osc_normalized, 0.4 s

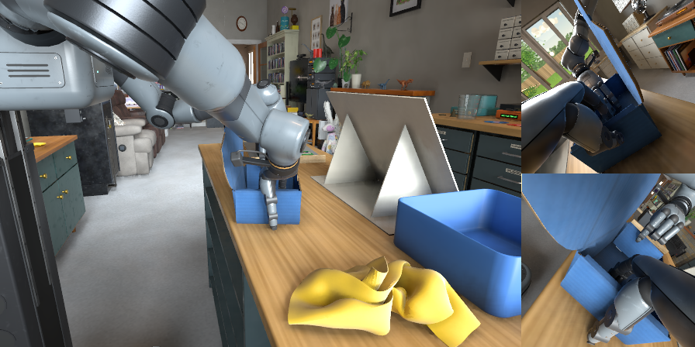R 446 -111 816, 2 3 -100, 17 98 3, 88, tips 16 -3 124, 28 98 125, 6 105 124, -17 95 121. L 491 64 868, -11 -34 -93, 29 89 -36, 6, tips 23 -26 124, 24 -54 121, 6 -44 75, -13 -40 67. Base. Camera 250 -754 1096, 25 93 -27, 96 -27 -1

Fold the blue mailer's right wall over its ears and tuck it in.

[0.000, 0.000, 0.000, 0.000, 0.000, 0.000, -0.53, 0.000, 0.000, 0.000, 0.000, 0.000, 0.000, 0.000, 0.000, 0.000, 0.000, 0.000, 0.000, 0.001, 0.000, -0.053, 0.000, 0.000, 0.000, 0.99, 0.008, -0.043, -0.019, -0.004, 0.031, -0.018, 0.000, 0.000, 0.000, 0.000, 0.000, 0.000, 0.000, 0.000, 0.000]
